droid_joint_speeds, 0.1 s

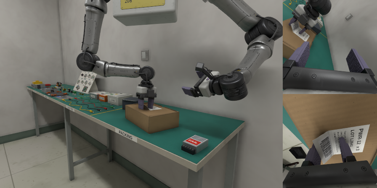R joints 5 15 -95 101 2 -88 50, 54 12 93, 5 -4 -100, -71 70 -6, 46. L joints -5 50 -46 95 -59 95 -85, 129 240 232, -71 -70 0, -55 55 63, 94. Torso joints 672. Base. Camera 838 205 292, -95 -26 -16, -27 96 0

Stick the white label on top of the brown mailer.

[0.02, 0.05, 0.04, 0.14, 0.08, -0.05, -0.04, 0.29, 0.00, 0.00, 0.00, 0.00, 0.00, 0.00, 0.00, 0.00, 0.001, 0.000, 0.000, 0.00]
